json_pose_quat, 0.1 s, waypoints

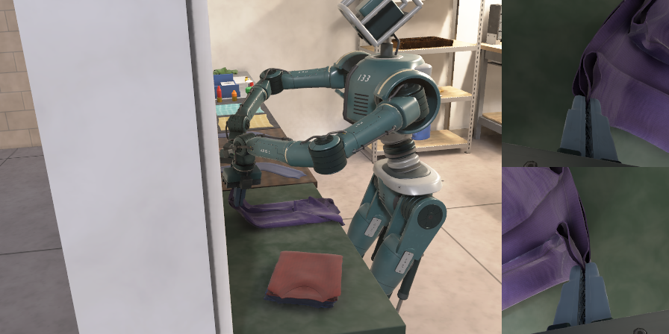R 523 -75 898, 14 21 -97, 96 -26 8, 3. L 529 74 899, 15 -22 -96, -96 -26 -9, 3. Base. Camera 661 1570 1555, -11 -93 -34, -99 14 -5
{"right": {"position": [0.523, -0.075, 0.898], "rotation": [0.041, -0.783, -0.609, -0.120], "gripper": 0.003}, "left": {"position": [0.529, 0.074, 0.899], "rotation": [0.042, 0.784, -0.606, 0.126], "gripper": 0.003}, "base": [0.000, 0.000, 0.000]}

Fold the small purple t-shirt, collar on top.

{"right": {"position": [0.508, -0.075, 0.915], "rotation": [0.028, -0.753, -0.644, -0.136], "gripper": 0.000}, "left": {"position": [0.513, 0.074, 0.917], "rotation": [0.030, 0.757, -0.637, 0.142], "gripper": 0.000}}
